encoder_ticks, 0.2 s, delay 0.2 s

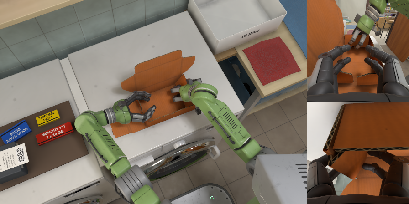R joints -16 -22 62 66 16 -89 -46, 575 -99 26, 53 -2 -85, 4 100 0, 41, tips 18 -28 130, 18 29 134, -18 18 129, -18 -22 129. L joints 14 15 34 31 124 -130 35, 550 68 83, -3 -98 -17, -100 3 -1, 35, tips 18 26 146, 18 -26 146, -18 -26 147, -18 26 146. Torso joints 718. Base. Camera 118 247 1274, 34 -15 -93, -40 -91 0
1868,1796,2754,2794,2234,1036,1527,41,18,-28,130,18,29,134,-18,18,129,-18,-22,129,2204,2223,2438,2406,3464,567,2445,35,18,26,146,18,-26,146,-18,-26,147,-18,26,146,718,0,0,2048

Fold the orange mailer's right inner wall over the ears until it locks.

1867,1773,2727,2827,2186,1118,1505,24,18,-20,128,18,20,127,-18,8,127,-18,-12,127,2204,2238,2417,2390,3468,565,2432,36,18,26,146,18,-27,146,-18,-28,147,-18,26,146,717,0,0,2048
